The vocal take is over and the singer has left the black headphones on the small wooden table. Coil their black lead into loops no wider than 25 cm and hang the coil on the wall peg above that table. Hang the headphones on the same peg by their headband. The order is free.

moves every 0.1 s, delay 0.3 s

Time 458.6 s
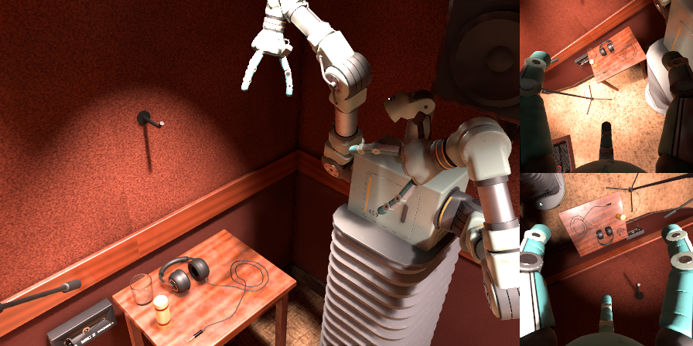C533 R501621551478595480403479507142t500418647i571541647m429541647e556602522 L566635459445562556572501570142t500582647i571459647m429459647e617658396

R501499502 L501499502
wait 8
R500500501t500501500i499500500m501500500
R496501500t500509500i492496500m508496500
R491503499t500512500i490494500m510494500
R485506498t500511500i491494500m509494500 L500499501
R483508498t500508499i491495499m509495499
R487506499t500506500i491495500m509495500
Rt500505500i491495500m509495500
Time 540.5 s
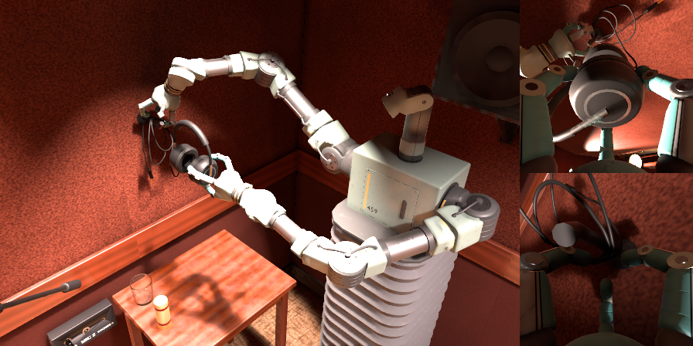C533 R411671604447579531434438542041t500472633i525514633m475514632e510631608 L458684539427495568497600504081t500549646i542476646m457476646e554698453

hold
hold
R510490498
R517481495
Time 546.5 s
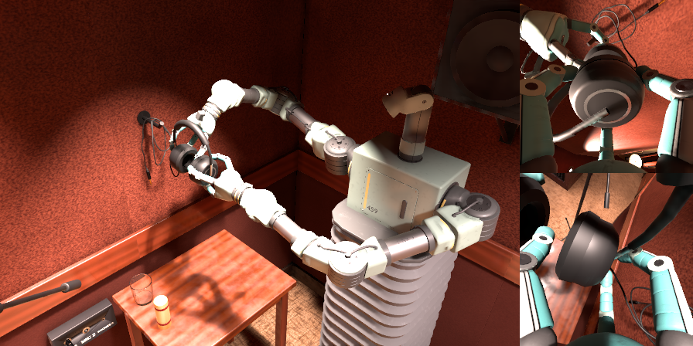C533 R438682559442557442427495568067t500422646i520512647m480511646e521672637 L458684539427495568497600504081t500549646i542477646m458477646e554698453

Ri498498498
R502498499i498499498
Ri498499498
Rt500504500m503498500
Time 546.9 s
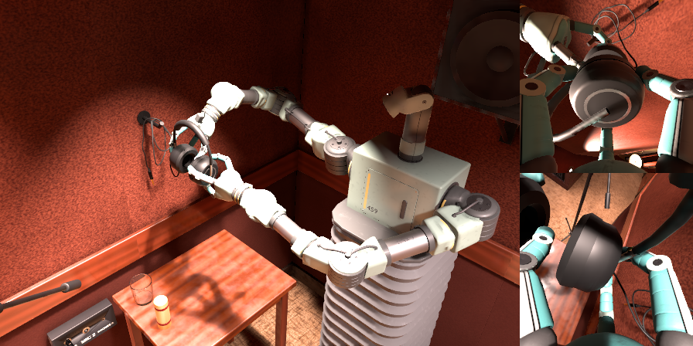C533 R438682559442557442427495568067t500422646i520511647m480511646e521672637 L458684539427495568496600504081t500549646i542477646m458477646e554698453

Rt500522503i500500501
Rt500531504i497497501
Rt500529501i493495501
Rt500521498i493494501
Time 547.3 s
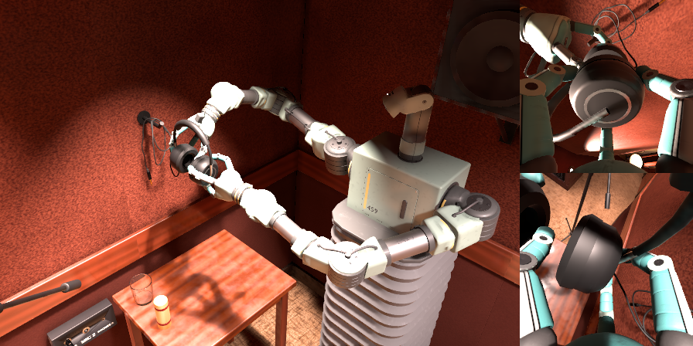C533 R438682558442557442427495568063t500425647i519511645m481511647e521672637 L458684539427494568496600504081t500549646i542477646m458477646e554698453

Rt500522496i493492500m502499500 Lt499476496i473513492m529518491
Rt500529495i493489498m502497500
Rt500530494i494485494m502495499
Rt500530494i498484495m502493499
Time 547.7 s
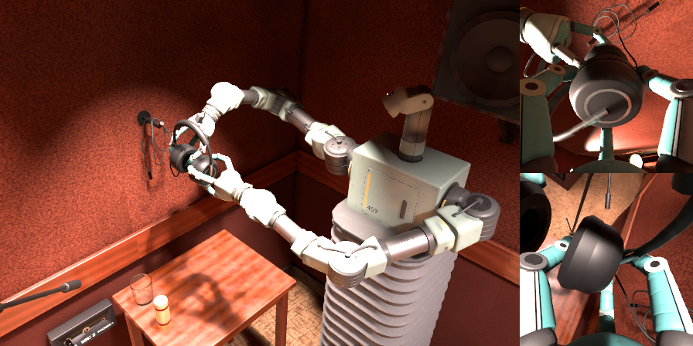C533 R438682558442557442427495568046t500448649i517513648m483511647e521672637 L458684539427494568496600504081t500549646i542477646m458477646e554698453

Rt500531494i501485496m502490498
Rt500531493i502485495m502488497
hold
hold
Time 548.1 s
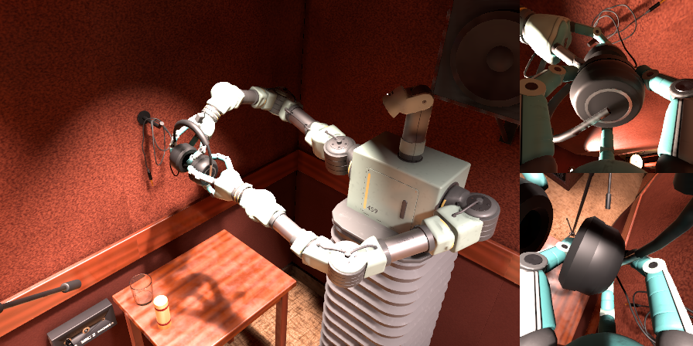C533 R438682558442557442427496568044t500451649i517513648m484512647e521672637 L458684539427494568496600504081t500549647i542477646m457477646e554698453

Rt500520495i498497500m498497499
Rt500527494i497496501m497495500
Rt500530494i496493501m496492500
Rt500530493i496488500m495488500
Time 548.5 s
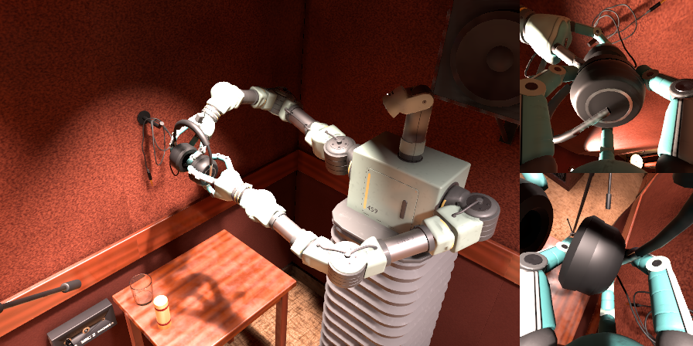C533 R438682558442557442427496568044t500451649i518511646m485512647e521672637 L458684539427494568495600504081t500550647i541477646m457478646e554698453

Ri496483497m496486499 L503498500
Rt500530492i494480493m498485498
L503498500500500501500
Lt499476495i474514493m530516491
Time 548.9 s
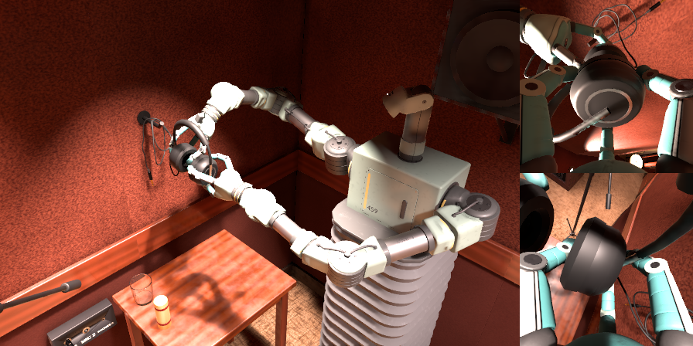C533 R438682558442557442427496568046t500452648i517515649m483513647e521672637 L458684539427494568496600504081t500549647i541477646m457478646e554698454

Lt499481497i480511496m523512495
Lt500494499i493504499m508504499
Lt500501500i500499500m499500500
Lt500502500i501499500m498499500
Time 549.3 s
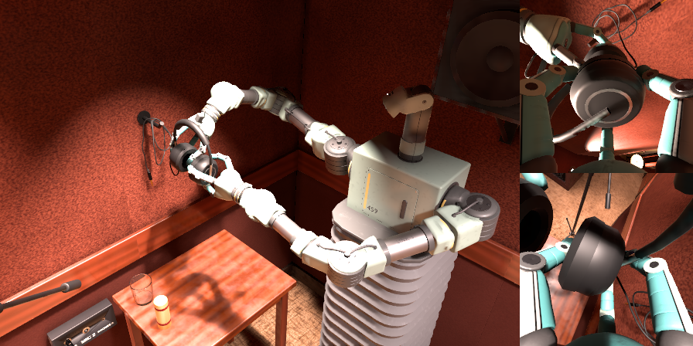C533 R438682558442557442427495568043t500451648i515512647m483512647e521672637 L458684540427494568495600504081t500550647i542477646m457477646e554698454

Lt500502500i502498500m497498500
Lt500503500i503497500m497498500
Lt500511500i511493500m490493500
Lt500519499i515490500m486490500
Lt500514499
Lt500505500
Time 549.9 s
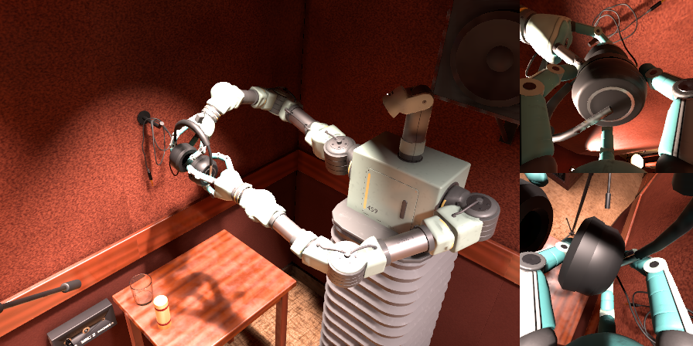C533 R438682558442557442427495568043t500451648i515511647m483512647e521672637 L458684539427494568495600504091t500556647i545475646m453475646e554698454

Li503498500
Lt500498500
hold
hold
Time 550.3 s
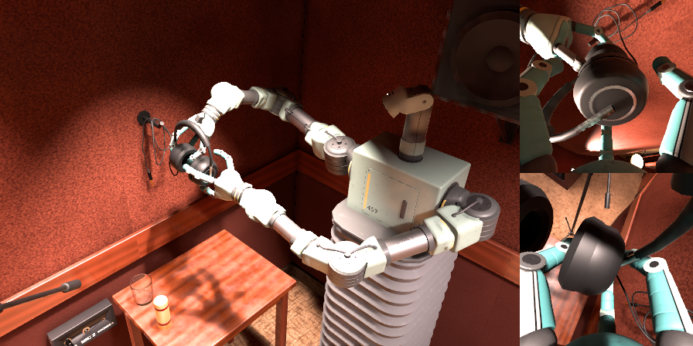C533 R438682558442557442427494568043t500451648i515511647m483512647e521672637 L458684539427494568495600504122t500570647i559466646m441466646e554698454

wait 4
L504498499
L511499492500500499500
L519500483
L528500476
L531500472499501500500
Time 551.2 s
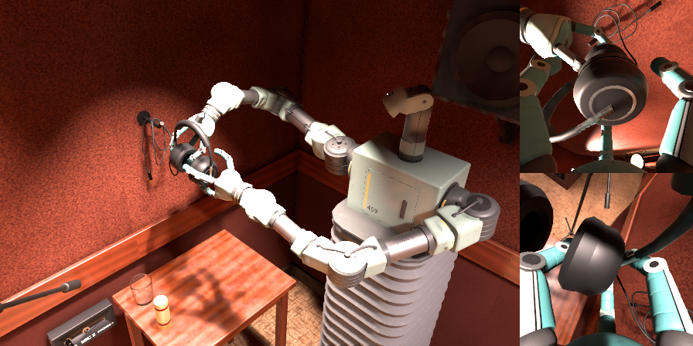C533 R438682558442557442427494568043t500451648i515511647m483512647e521672637 L458684539427494568495600504122t500569646i560465646m440466646e555699452

L529499470496504498500
L524498471494508496500
R502499504500503499500 L516497475492511495500
R502501507499506499500 L508495478492511495500
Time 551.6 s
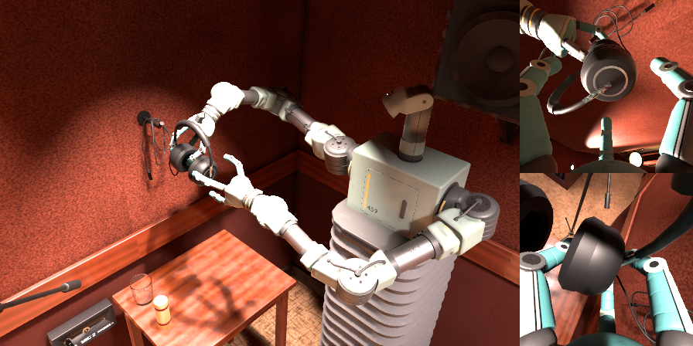C533 R438682558442557442427494568043t500451648i515511647m483512647e521672637 L468685529428496569497600502122t500569646i560465646m440466646e560701440

R503503511499509499500 L503493477491511495500
R504505516498514499500 L503492476489512494500
R505507520498518499500 L505492475488514493500
R506508521498520499500 L505492474487515492500
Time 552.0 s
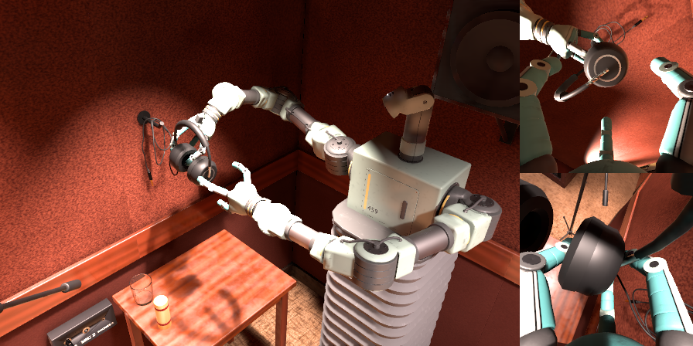C533 R438683560438557446431495573043t500451648i515511647m483512647e523672638 L471684520438507578503600493122t500569646i560465646m440466646e564666433

R505508521499520499500 L505493475487515492500
R504508520498520499500 L505494475487515492500e491497522
R504508520498521499500 L504495476488515493500e487512518
R504509520498521499500 L504495477488514493500e481523517
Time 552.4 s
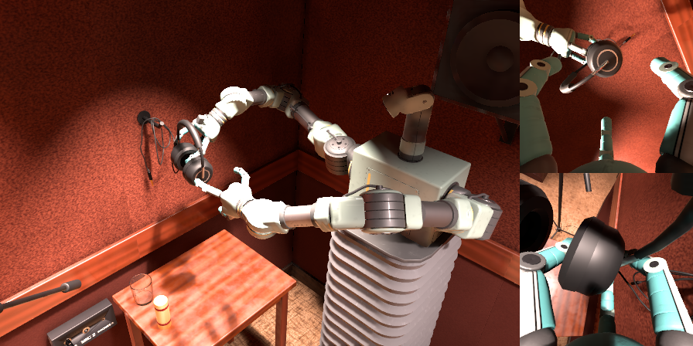C533 R438686567429557459448497585043t500451648i515511647m483512647e527670640 L472682512452523585508597478122t500569646i560465646m440466646e566648441

R504508519498521499500 L504495480489513493500e479532520
R503507518498521499500 L504496483491510494500e479533524
R502505516499521499500 L505498488494506496500e483527521
R501505514499521500500 L505499494e490516514
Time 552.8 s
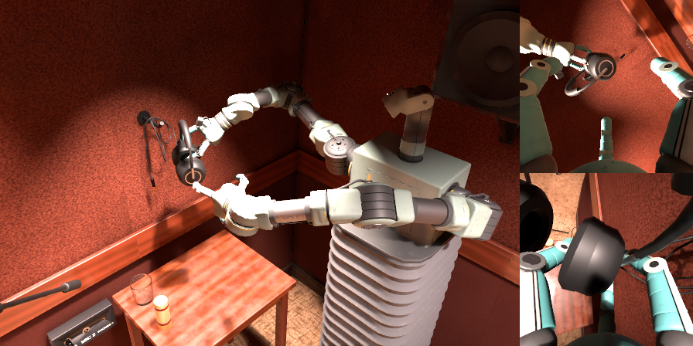C533 R439691576420557480475499597043t500451648i515511647m483512647e531668641 L473681502473542587511591460122t500569646i560465646m440466646e561651449

R501505512499520500500 Le494509507
R501503512499521501500
R501504512500521500500
R500505512500521500500
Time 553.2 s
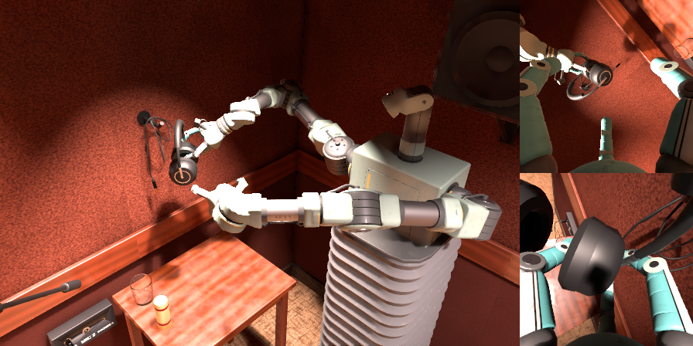C533 R439694583418557501502500600043t500451648i515511647m483512647e527666639 L473681499479547586512588454122t500569646i560465646m440466646e557657454

R499505512500520500500
R499505512500520500500e480486484
R500504511500518500500e484477483
R501502509500515501500e488476484
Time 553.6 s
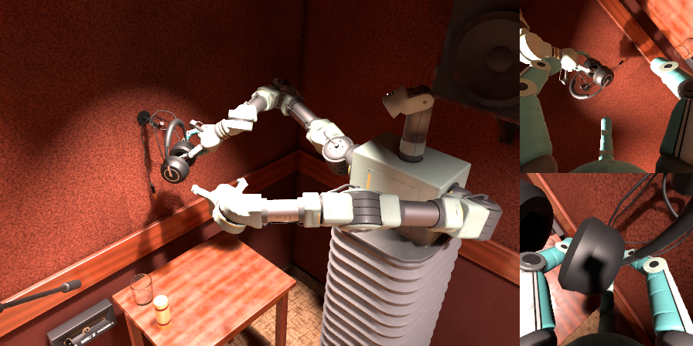C533 R438696588421557523528500596043t500451648i515511647m483512647e520664635 L473681499479547586512588454122t500569646i560465646m440466646e557657454

R502500505499510501500e492485489
hold
L505498501
hold
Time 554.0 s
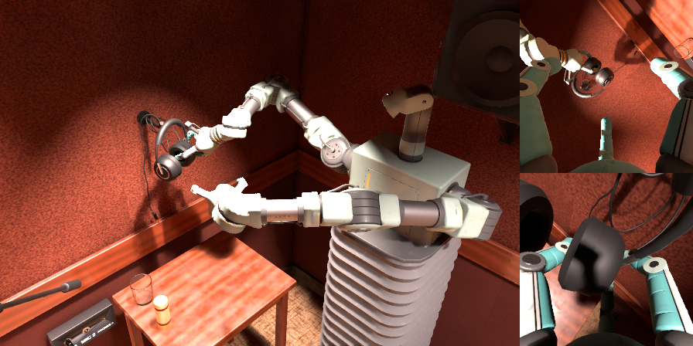C533 R437698592428557538547500588043t500451648i515511647m483512647e516655630 L473681499479547586512588454122t500569646i560465646m440466646e557656454

hold
hold
hold
hold
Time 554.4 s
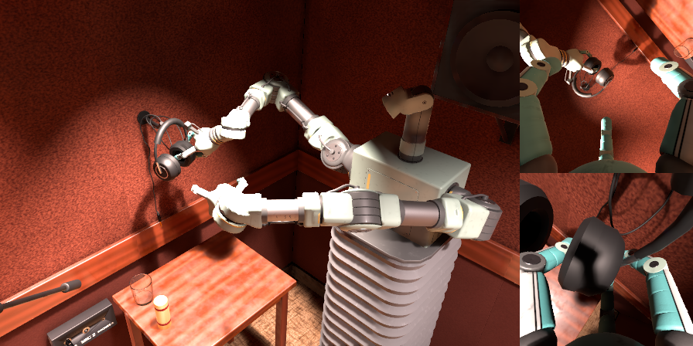C533 R438698592428557539548500588043t500451648i515511647m483512647e515655629 L473680499479547586512588454122t500569646i560465646m440466646e557656454

R502497500 L506500500
R502497500
hold
hold
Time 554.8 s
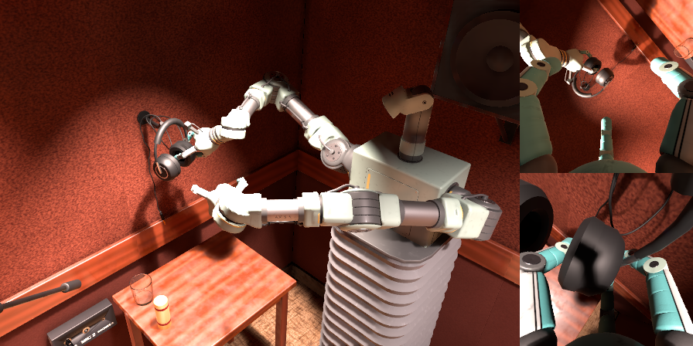C533 R437698592428558539548500588043t500451648i515511647m483512647e515655629 L473681499479547586512588454122t500569646i560465646m440466646e557656454

hold
hold
hold
hold
